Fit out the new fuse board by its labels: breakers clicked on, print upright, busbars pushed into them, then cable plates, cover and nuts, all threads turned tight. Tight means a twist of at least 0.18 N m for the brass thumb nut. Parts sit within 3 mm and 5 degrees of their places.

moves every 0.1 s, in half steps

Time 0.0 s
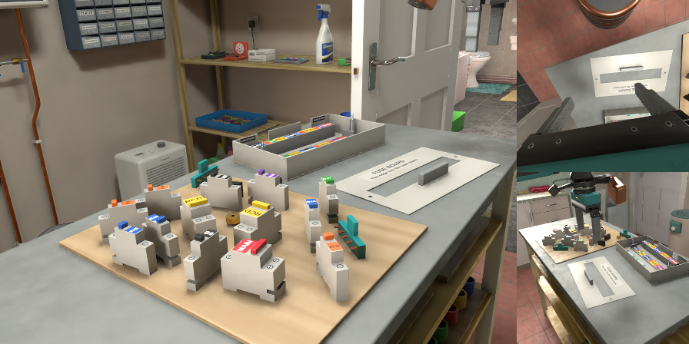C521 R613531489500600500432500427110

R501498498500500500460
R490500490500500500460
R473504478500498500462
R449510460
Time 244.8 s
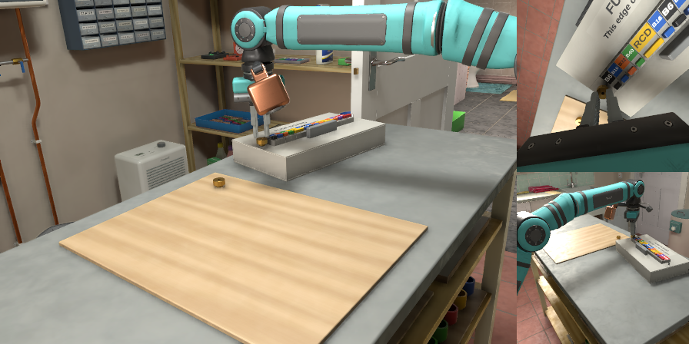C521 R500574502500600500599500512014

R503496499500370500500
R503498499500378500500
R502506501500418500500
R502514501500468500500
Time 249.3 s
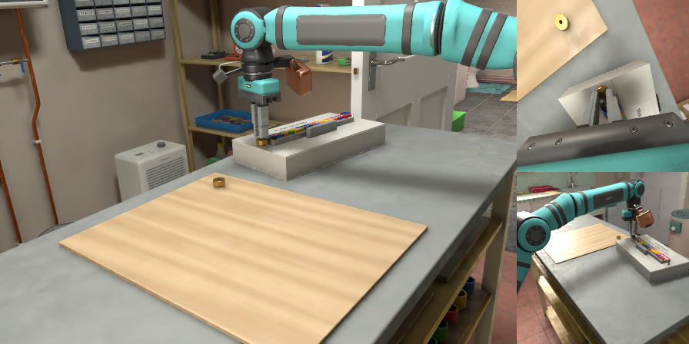C521 R500574502501600500442501581014

R503496499499372502500
R504498500499372502500
R504498500501372503500
R503496499501372503500
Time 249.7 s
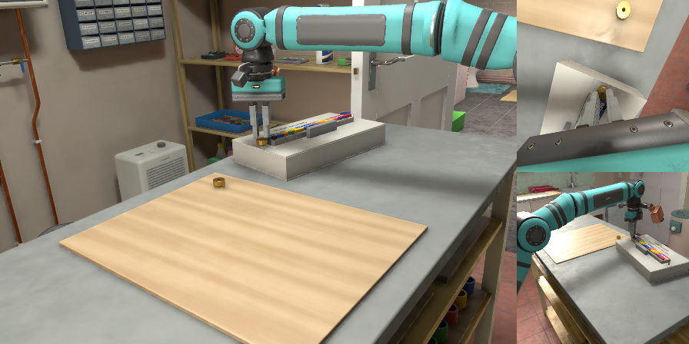C521 R500574502500600499401501513014

R503496499502370501500
R502496501500370500500
R502498501500372500500
R502496501499372502500
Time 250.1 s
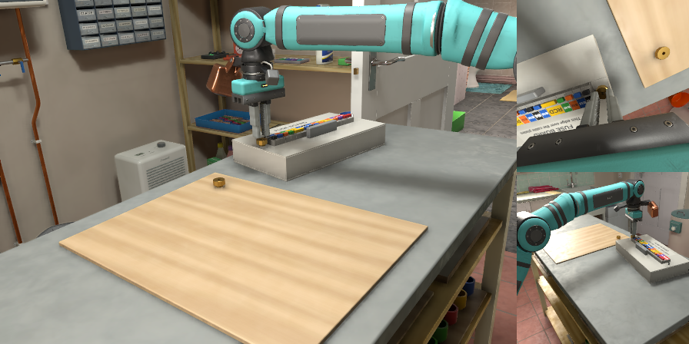C521 R500574502501600500423500436014

R504496500499372502500
R504496500499372502500
R504498500500372500500
R503498499500372500500
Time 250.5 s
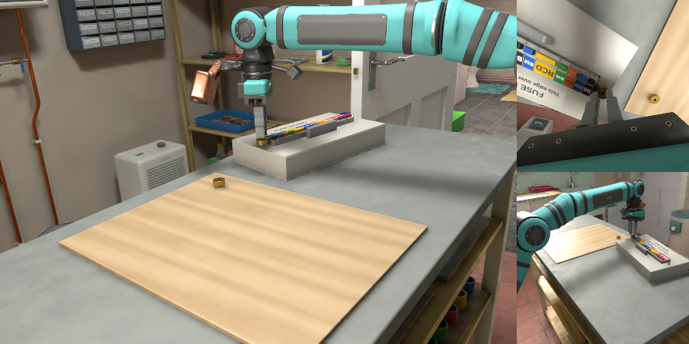C521 R500574502500600500495500400014

R503496499500370500500
R503496499499370502500
R502496501497372501500
R502498501498372499500
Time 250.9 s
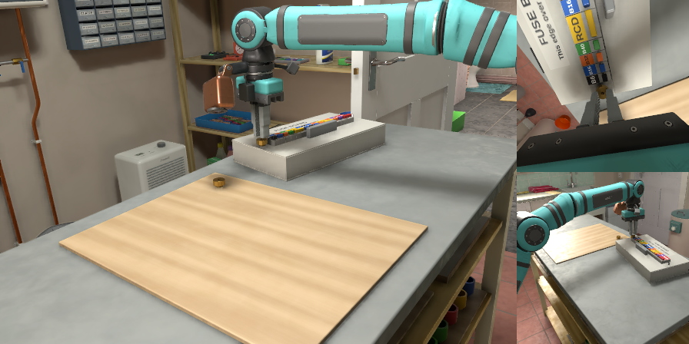C521 R500574502500600500570500428014

R502498501500372500500
R503498499500372500500
R504496500500372500500
R503496499500372500500
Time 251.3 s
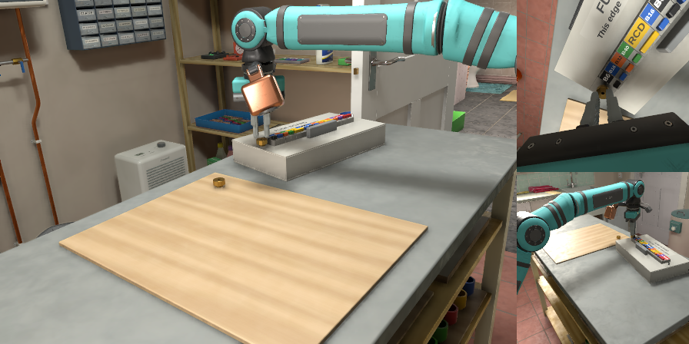C521 R500574502500600500600500502014

R502496501500370500500
R503498499500378500500
R503506499500416500500
R503514499500468500500
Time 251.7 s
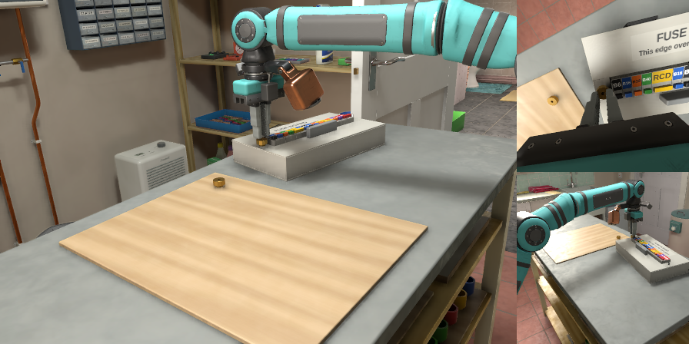C521 R500574502500600499572501569014

R503512499500536500500
R503506499500590500500
R503504499500620500500
R503504499500630500500
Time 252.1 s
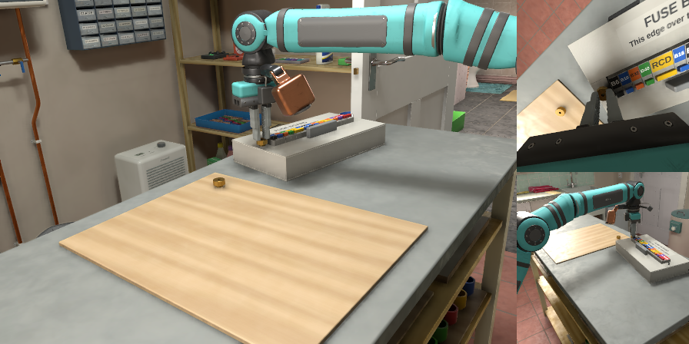C521 R500576502500600500594500535014

R503504499498632499500
R503504499498632499500
R503504499498630499500
R503504499500630500500
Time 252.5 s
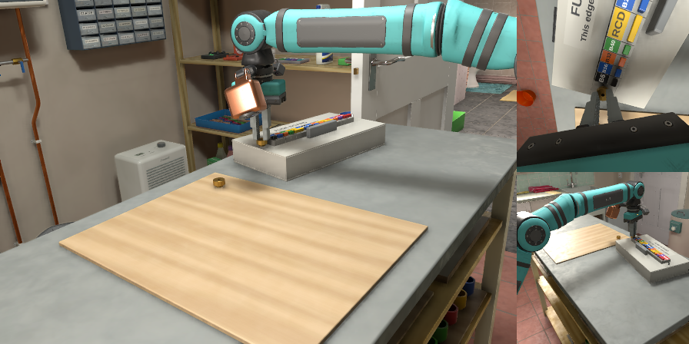C521 R500576502501600500589499455014

R503504499500630500500
R503504499500632500500
R503504499500632500500
R503504499500632500500
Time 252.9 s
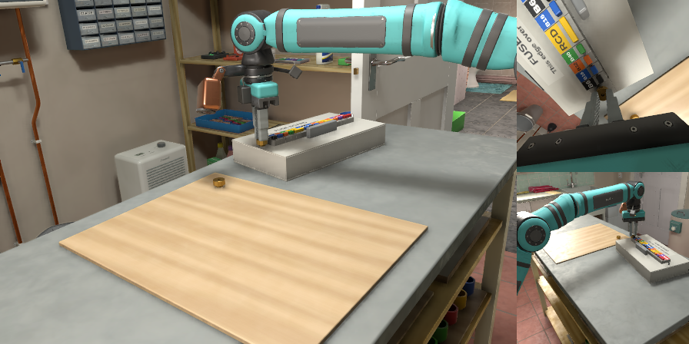C521 R500576502500600500528500404014

R503504499500630500500
R503504499500630500500
R503504499500630500500
R503504499500630500500
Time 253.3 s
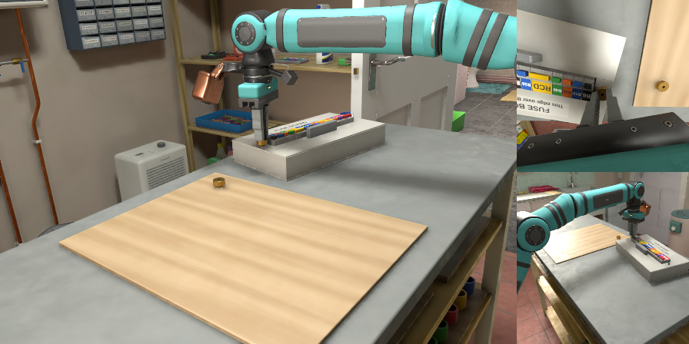C521 R500576502500600500449500414014

R503504499500630500500
R503504499500632500500
R503504499500632500500
R503504499500632500500
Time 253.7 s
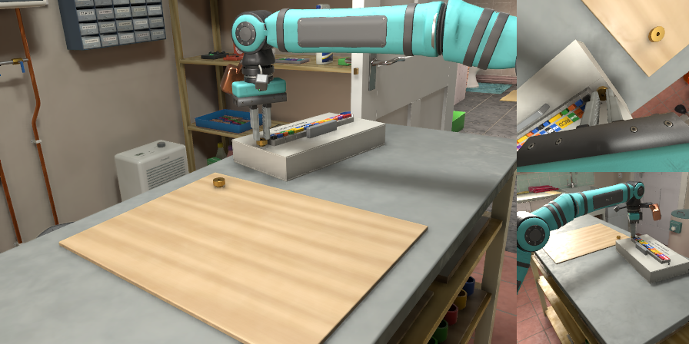C521 R500576502500600500402500479014

R503504499500630500500
R503504499498630499500
R503504499498630499500
R501504498498630499500
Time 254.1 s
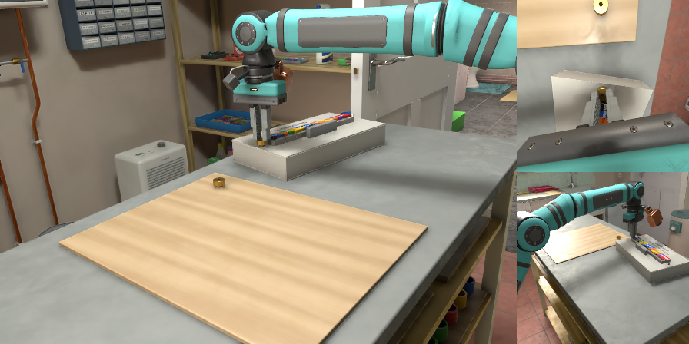C521 R500576502500600500418500558014

R501504498500630500500
R501502498500632500500
R503502499500632500500
R503502499498624499500
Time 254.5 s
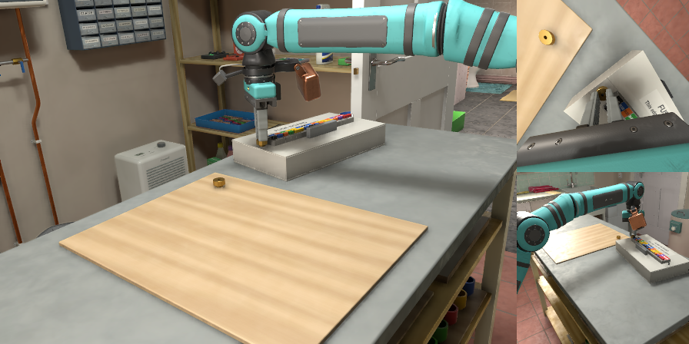C521 R500576502500600500487500599014

R502502501498584499500
R502502501500542500500
hold
hold
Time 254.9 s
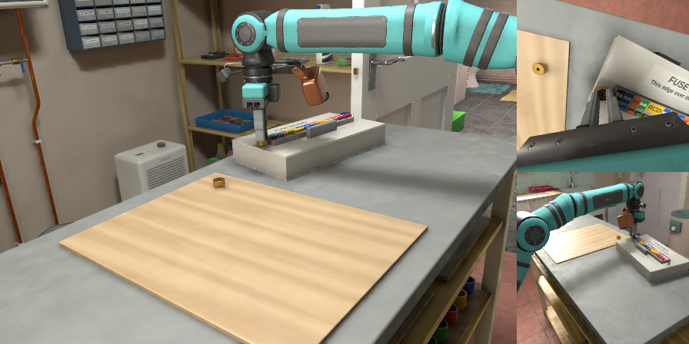C521 R500576502500600500524500597014

hold
R503494499
R503486499500492500500
R503484499500454500500
R503488499500412500500
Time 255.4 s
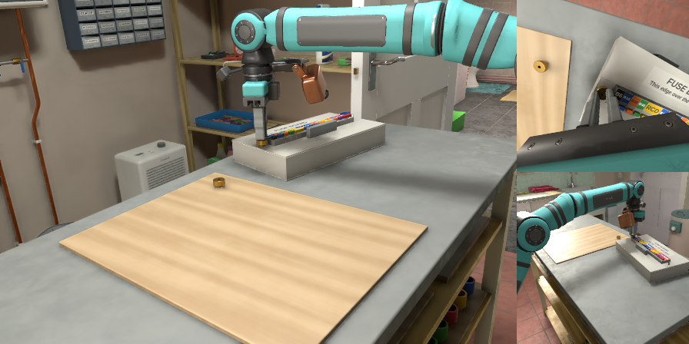C521 R500574502500600500515500599014

R502494501500382500500
R502498501500374500500
R503496499499370502500
R503496499499370502500
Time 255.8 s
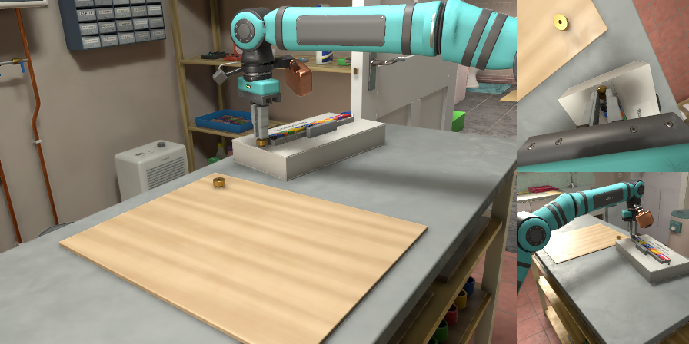C521 R500574502500600500442501581014

R504496500500372500500
R504498500502372501500
R503498499502372501500
R503496499499370502500
